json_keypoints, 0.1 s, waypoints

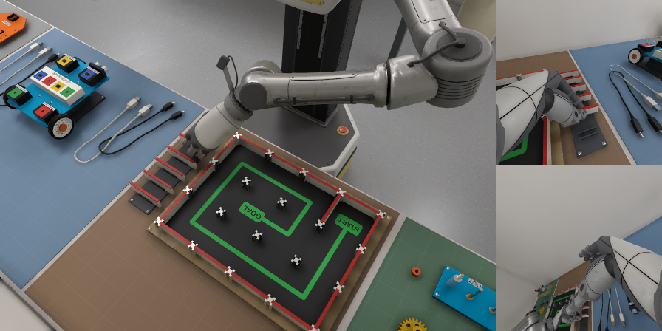R 597 -246 342, 15 97 -19, 98 -17 -10, 104, tips 9 -10 133, 25 112 135, 7 113 135, -11 113 131. L 628 60 34, -1 -52 -86, -100 2 0, 0, tips 17 -43 134, 18 -58 135, 7 -47 77, -11 -43 69. Base. Camera 996 495 739, -45 -34 -82, -58 82 -2
{"right": {"points": [579.5, -362.5, 365.1, 536.3, -235.7, 348.8, 657.6, -256.3, 336.0], "thumb": [8.8, -10.0, 133.1], "index": [24.9, 112.2, 134.9], "middle": [6.5, 112.7, 135.3], "ring": [-11.4, 113.1, 131.3]}, "left": {"points": [629.3, 122.6, 137.0, 618.0, 60.7, 34.3, 638.0, 60.3, 34.3], "thumb": [17.3, -42.5, 133.6], "index": [18.1, -58.4, 134.9], "middle": [7.1, -47.5, 76.9], "ring": [-10.7, -43.4, 68.9]}, "base": [0.0, 0.0, 0.000]}

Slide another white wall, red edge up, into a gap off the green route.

{"right": {"points": [579.4, -362.5, 365.2, 536.2, -235.6, 348.8, 657.5, -256.2, 336.2]}, "left": {"points": [623.6, 130.7, 167.0, 612.2, 68.8, 64.3, 632.2, 68.5, 64.3], "thumb": [21.1, -74.3, 117.4], "index": [24.6, -27.9, 117.2], "middle": [7.1, -47.5, 73.1], "ring": [-10.7, -43.4, 66.0]}, "base": [-0.4, 0.9, -0.001]}
